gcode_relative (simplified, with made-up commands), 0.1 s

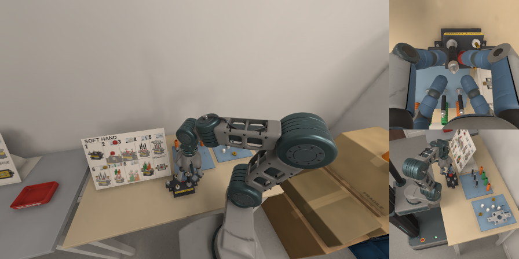R 338 123 197, 2 5 -100, 67 74 5, 38, tips 0 -29 156, 28 0 157, 0 28 157, -28 0 157. Base. Camera 23 149 747, 74 -13 -67, -17 -99 0

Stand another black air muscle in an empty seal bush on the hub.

G91 G1 X11.5 Y-4.1 Z15.1 A-0.2 B0.0 C-0.2 S41.8
